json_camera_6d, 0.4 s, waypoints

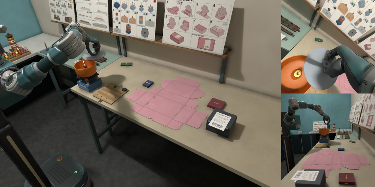R -315 -280 1357, 9 79 60, 67 -49 55, 23, tips 15 25 124, 24 63 125, 6 63 125, -10 42 56, -22 41 51. Base. Camera 834, -9 -80 -60
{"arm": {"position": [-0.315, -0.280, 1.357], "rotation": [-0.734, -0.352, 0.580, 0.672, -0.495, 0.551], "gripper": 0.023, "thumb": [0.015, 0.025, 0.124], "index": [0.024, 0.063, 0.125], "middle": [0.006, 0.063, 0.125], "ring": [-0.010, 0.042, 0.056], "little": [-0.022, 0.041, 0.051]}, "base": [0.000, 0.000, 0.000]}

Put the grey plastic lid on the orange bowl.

{"arm": {"position": [-0.394, -0.269, 1.368], "rotation": [-0.735, -0.374, 0.565, 0.673, -0.496, 0.548], "gripper": 0.008, "thumb": [0.017, 0.045, 0.118], "index": [0.023, 0.053, 0.123], "middle": [0.006, 0.056, 0.122], "ring": [-0.010, 0.043, 0.055], "little": [-0.021, 0.041, 0.052]}, "base": [0.000, 0.000, 0.000]}
